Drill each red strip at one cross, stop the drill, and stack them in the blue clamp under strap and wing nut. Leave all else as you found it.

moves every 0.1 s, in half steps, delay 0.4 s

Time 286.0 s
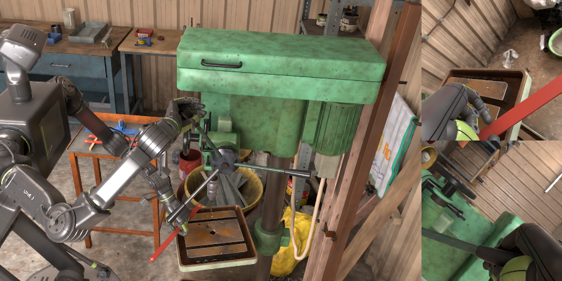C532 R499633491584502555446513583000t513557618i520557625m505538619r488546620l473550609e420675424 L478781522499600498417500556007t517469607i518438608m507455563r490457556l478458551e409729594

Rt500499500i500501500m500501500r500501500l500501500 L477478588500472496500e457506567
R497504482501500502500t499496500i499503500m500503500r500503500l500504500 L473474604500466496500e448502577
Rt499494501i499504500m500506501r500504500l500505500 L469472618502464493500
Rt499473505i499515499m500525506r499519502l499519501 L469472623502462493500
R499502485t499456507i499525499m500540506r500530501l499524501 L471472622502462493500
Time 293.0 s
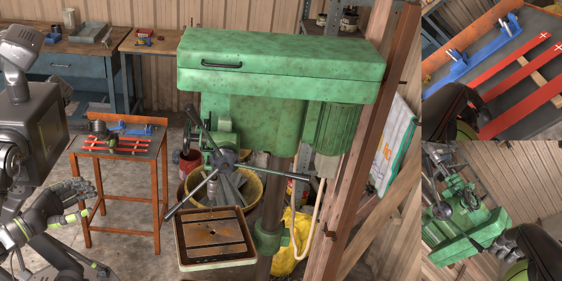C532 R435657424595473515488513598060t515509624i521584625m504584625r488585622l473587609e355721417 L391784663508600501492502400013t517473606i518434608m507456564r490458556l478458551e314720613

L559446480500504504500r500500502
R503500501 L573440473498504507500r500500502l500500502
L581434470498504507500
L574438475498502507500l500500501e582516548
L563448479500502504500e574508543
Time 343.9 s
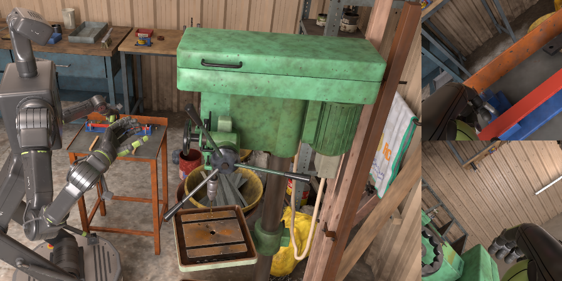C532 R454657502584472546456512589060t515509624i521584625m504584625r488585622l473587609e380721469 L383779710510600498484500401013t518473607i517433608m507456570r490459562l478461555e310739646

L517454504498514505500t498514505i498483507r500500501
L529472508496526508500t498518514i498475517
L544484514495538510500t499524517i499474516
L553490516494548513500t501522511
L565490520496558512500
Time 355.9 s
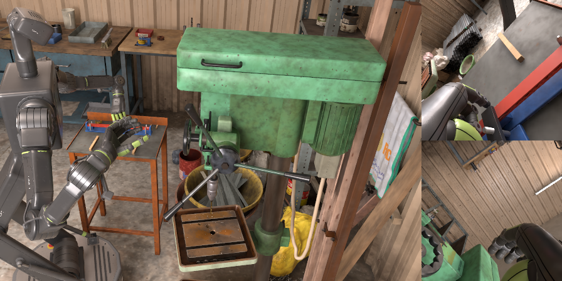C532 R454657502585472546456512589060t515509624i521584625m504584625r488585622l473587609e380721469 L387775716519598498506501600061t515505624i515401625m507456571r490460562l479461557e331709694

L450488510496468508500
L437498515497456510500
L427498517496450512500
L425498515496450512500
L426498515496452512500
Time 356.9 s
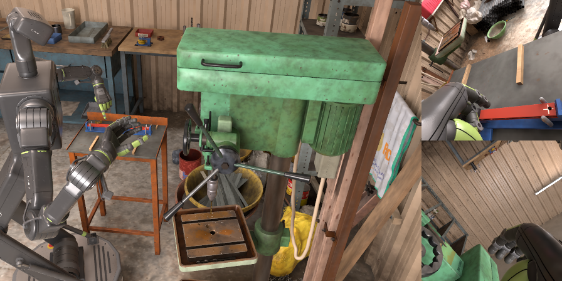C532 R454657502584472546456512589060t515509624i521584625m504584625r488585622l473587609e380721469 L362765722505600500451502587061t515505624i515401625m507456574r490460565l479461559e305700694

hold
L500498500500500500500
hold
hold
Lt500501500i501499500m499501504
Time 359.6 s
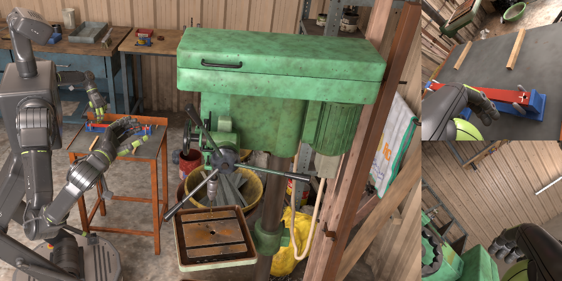C532 R454657502584472546456512589060t515509624i521584625m504584625r488585622l473587609e380721469 L354775727500600499434500575032t515478625i523430625m506430625r490460565l479461559e302703690

L501518504t500500501i500499500m500500501r500500501l501500500
L500518504t500502500i500499500m500499500l501500501
L500518504
L501518502
L501518504
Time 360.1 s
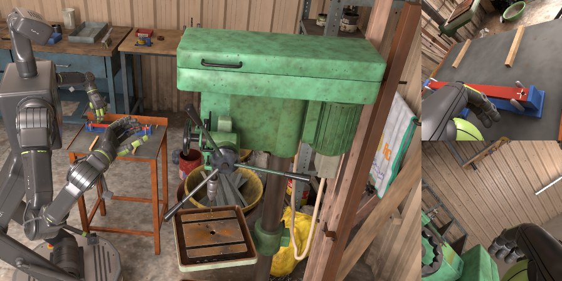C532 R454657502584472546456512589060t515509624i521584625m504584625r488585622l473587609e380721469 L354777727500600499434500575023t515472624i523434625m506434625r490460565l478461559e304704691

L501516504
L501510502
L500502500
hold
Lt499496500i500504500m500504500
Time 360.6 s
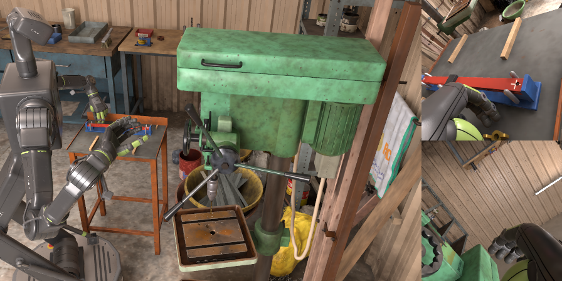C532 R454657502584472546456512589060t515509624i521584625m504584625r488585622l473587609e380721469 L354782729500600499434500575027t515475624i523432625m506432625r490460566l479461560e308707691

hold
Li500504500m500504500
Lt500496500i500504500m500504500
L500502500500498500500i500504500m500504500
Lt500496500i500505500m500504500
L501502497500500500500t500496500i500505500m500504500
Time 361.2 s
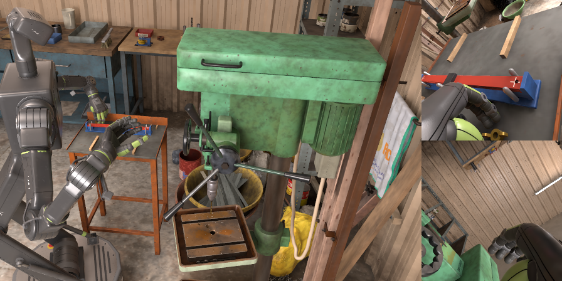C532 R454657502584472546456512589060t515509624i521584625m504584625r488585622l473587609e380721469 L355783729500600500434500575023t515473624i523435625m506435625r490460566l479461560e309707691

Lt500495500i500505500m500504500
Lt500495500i500505500m500504500
L499502498t500499500i500505500m500499500
Li500505500m500499500
Lt500493498i500501499m500503499
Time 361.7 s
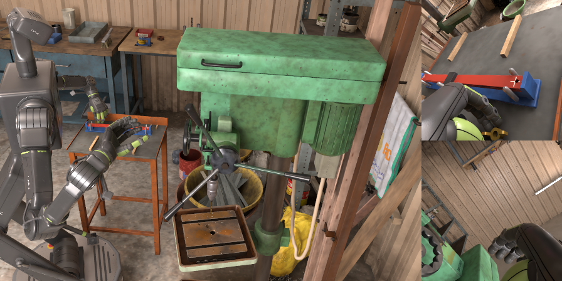C532 R454657502584472546456512589060t515509624i521584625m504584625r488585622l473587609e380721469 L354783729500600500434500575014t515470624i524441625m506441625r490460566l479461560e309707691

Lt501487497i499503498m500506498r500500498l500500498
Lt502482495i498505497m499508497r500500497l500500497
Li498506498
Lr500500497l501500497
Li499507497r500500497
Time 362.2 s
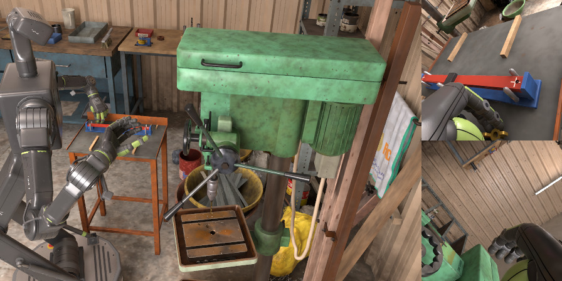C532 R454657502584472546456512589060t515509624i521584625m504584625r488585622l473587609e380721469 L355783729500600500434500575010t515470625i524446626m506442625r490460566l479461560e308707691

Ll501499498
Lr500500497l500500498
hold
Li498506498r499500497l500500498
L501500497
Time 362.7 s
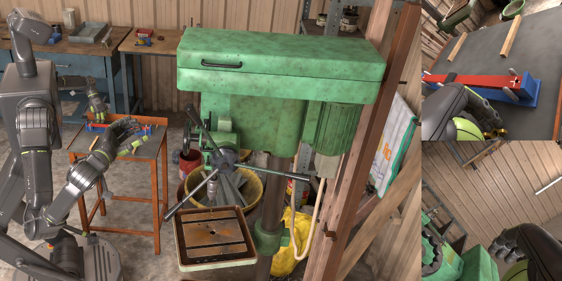C532 R454657502584472546456512589060t515509624i521584625m504584625r488585622l473587609e380721469 L354783729500600500434500575008t515467625i523445625m506443625r491460562l479461556e308707691

L501492497
L500482500t501485495r500499499l500499499
L500470500
L500460500
L502442499i498508497m500508496r500499499l500499499
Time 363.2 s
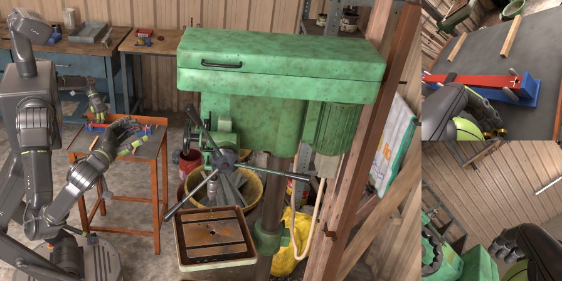C532 R454657502584472546456512589060t515509624i521584625m504584625r488585622l473587609e380721469 L354783729500600500434500575008t515467625i524445625m506443625r490460558l479460553e308707691

L502426499501498502500e469462507
L507428497501492508500e474460510
L515444494500486517500r500498499e486466509
L522466492500476528500e501472515
L531482491501468536500e512470521
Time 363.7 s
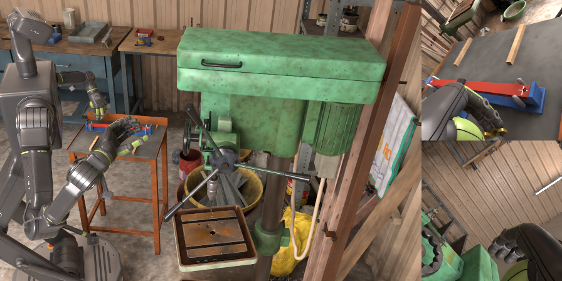C532 R454657502584472546456512589060t515509624i521584625m504584625r488585622l473587609e380721469 L354774729500600500434500575008t516466624i523445625m506443626r490459557l478459552e304703691

L536488489505458541500
L541486489510448543500
L543486488515442539500
L544486486520438535500
L541488485523436528500t500486495
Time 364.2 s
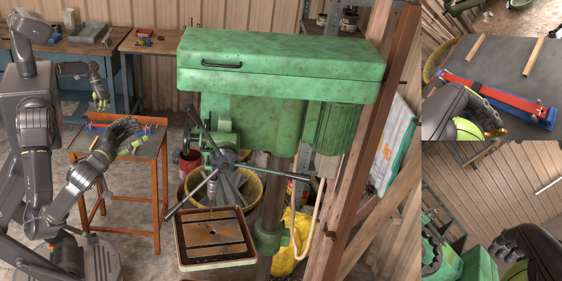C532 R454657502585472546456512589060t515509624i521584625m504584625r488585622l473587609e380721469 L358761727480598499424485563008t515467624i523445625m506443625r490457556l478459551e301694695

L540490487529434519500
L539496485531432508500
L537500486533432498500
L533506486533432490500
L533508486532434484500
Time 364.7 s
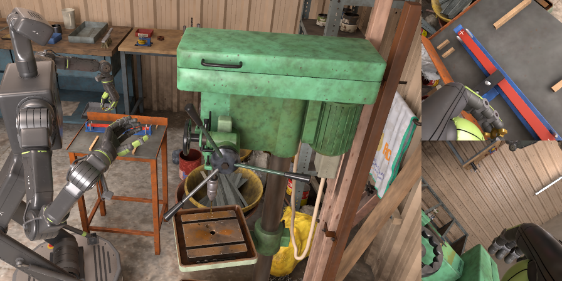C532 R454657502585472546456512589060t515509624i521584625m504584625r488585622l473587609e380721469 L369758723448585492415448506008t515467624i523445625m506443625r490457556l478459551e309682702

L530510484531438475500
L529510485529442470500
L523510487524448467500
L520506490520458467500
L514504493515466471500
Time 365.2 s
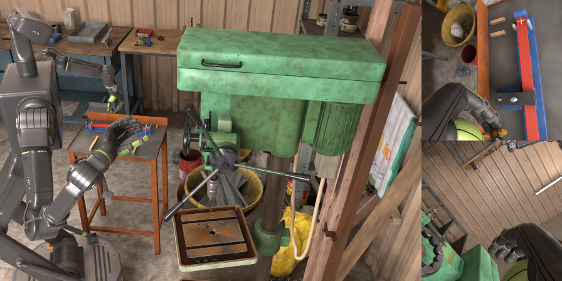C532 R454657502585472546456512589060t515509624i521584625m504584625r488585622l473587609e380721469 L378759719458590488427458446008t515467624i523446625m506443625r490457556l478459551e308683702

L512504491512472476500
L508504493511480483500
L507502495507488489500
L504500499502494493500
L502498499501498497500
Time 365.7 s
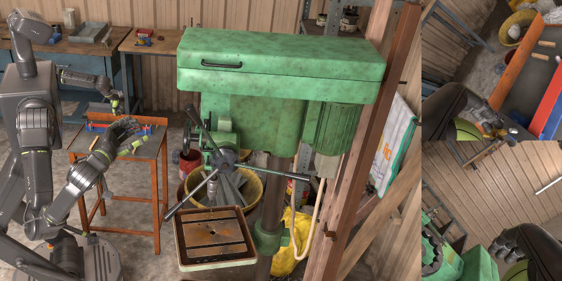C532 R454657502584472546456512589060t515509624i521584625m504584625r488585622l473587609e380721469 L385761716490599495452491413008t515467624i523446625m506443625r490457556l478459551e302697694

L500500500
L500500500
hold
hold
L499514503
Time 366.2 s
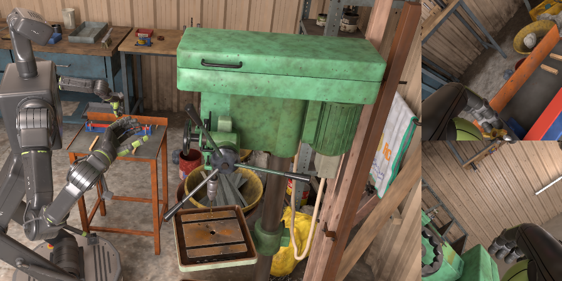C532 R454657502584472546456512589060t515509624i521584625m504584625r488585622l473587609e380721469 L387762715500600500461500408008t515467624i523446625m506443625r490457556l478459551e301703690

L498526505
L499526503
L501516502
L500512500
L499512498
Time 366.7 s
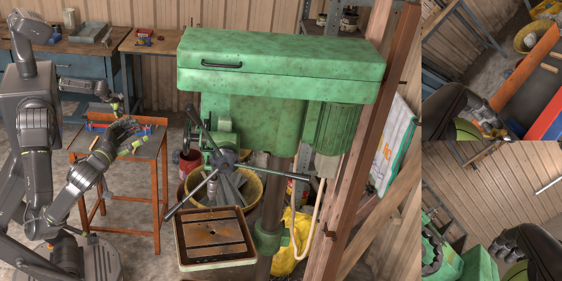C532 R454657502584472546456512589060t515509624i521584625m504584625r488585622l473587609e380721469 L387765716500600500461500408008t515467624i523446625m506443625r490457556l478459551e301704689

hold
Lt500486496i499507497m500508496
hold
hold
L500506500
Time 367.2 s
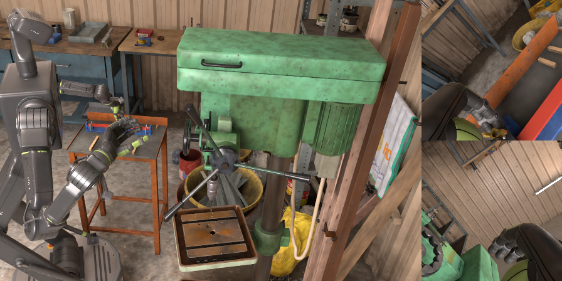C532 R454657502585472546456512589060t515509624i521584625m504584625r488585622l473587609e380721469 L387769716500600500461500408008t515467624i523445625m506443625r490457556l478459551e302706688

L500512500
L500510500
hold
hold
L498502501
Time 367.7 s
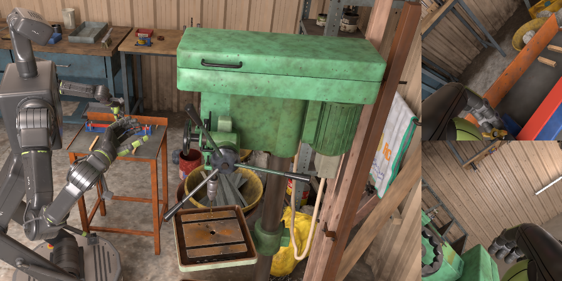C532 R454657502584472546456512589060t515509624i521584625m504584625r488585622l473587609e380721469 L387770716500600500461500408008t515467624i524446625m506443625r490457556l478459551e302707688

Lt500489497i499504498m500506497
Lt500496499i500501499m500502499
Lt500501500i500499500m500499500
Lt500503500i500497500m500497500
Lt500505500i500495500m500495500
Lt500515499i501484500m500483500r500502504l500500503
Lt500511499i500481500m500485500l500501503
Lt500506500i499487501r500502507l501502506
Lm500498500r500500504l500501503
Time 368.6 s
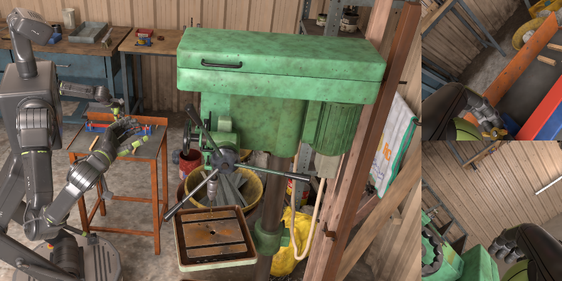C532 R454657502584472546456512589060t515509624i521584625m504584625r488585622l473587609e380721469 L387771716500600500461500408013t515470625i524443625m506441625r490457556l478459551e302707688

Lm500499500r500500504l500500503
Lm500499501l500500502
Lr500500502
Lr500500502
Ll501500501
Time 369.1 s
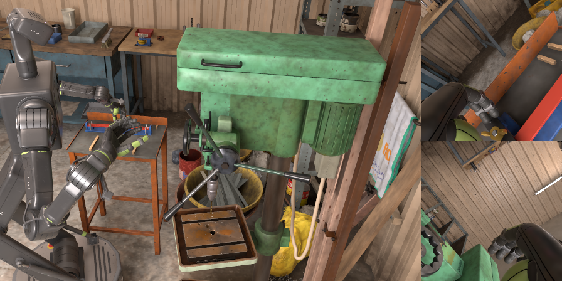C532 R454657502584472546456512589060t515509624i521584625m504584625r488585622l473587609e380721469 L387771716500600500461500408040t515481624i523425626m506426625r490459564l478460557e302707688

Lr500501501
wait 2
Ll500501501
hold
L503502501
hold
Lm500498501
Lm500497501
hold
L499500503
L499498513m501496501
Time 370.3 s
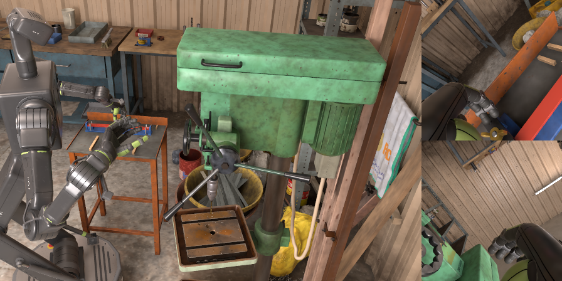C532 R454657502584472546456512589060t515509624i521584625m504584625r488585622l473587609e380721469 L387771716500600500461500408040t515481625i523425626m506427625r490460566l479461560e302708688

L496496525
L493496526
L492496524m500501500
L498498522
L501500521t501499500m499502500
L508498521
L513498519
